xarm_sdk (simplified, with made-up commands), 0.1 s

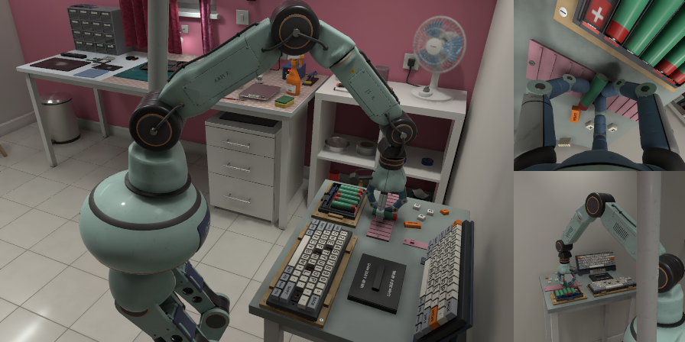R 546 11 12, 0 0 -100, 40 92 0, 14, tips 0 -24 133, 9 6 134, -9 6 134. Base. Camera 224 -928 675, -1 87 -50, 100 2 0
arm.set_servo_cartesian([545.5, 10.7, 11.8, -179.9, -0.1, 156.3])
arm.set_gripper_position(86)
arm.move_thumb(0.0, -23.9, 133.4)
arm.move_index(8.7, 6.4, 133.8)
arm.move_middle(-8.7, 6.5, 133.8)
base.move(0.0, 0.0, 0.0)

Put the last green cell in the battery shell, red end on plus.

arm.set_servo_cartesian([545.0, 9.7, 11.1, -179.9, -0.1, 156.4])
arm.set_gripper_position(3)
arm.move_thumb(0.0, -19.9, 132.4)
arm.move_index(6.3, 3.3, 131.9)
arm.move_middle(-6.3, 3.4, 131.9)
